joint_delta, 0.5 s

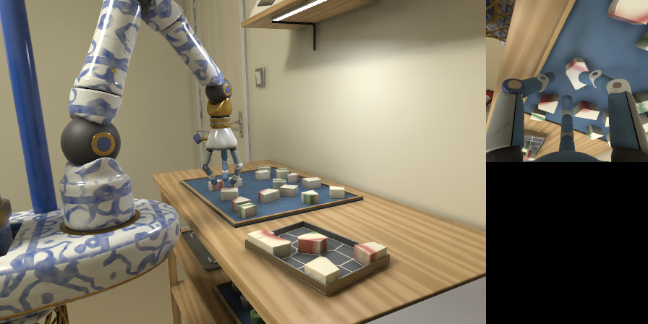R joints -24 16 -1 123 0 42 21, 396 141 72, 0 -1 -100, 100 4 0, 41, tips 0 -28 147, 25 14 147, -25 14 147. Torso joints 527. Base. Camera 61 -760 310, 40 90 -19, 91 -41 -4

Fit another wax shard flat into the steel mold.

R396608541355482535598501i500500500m500500500 B500500500
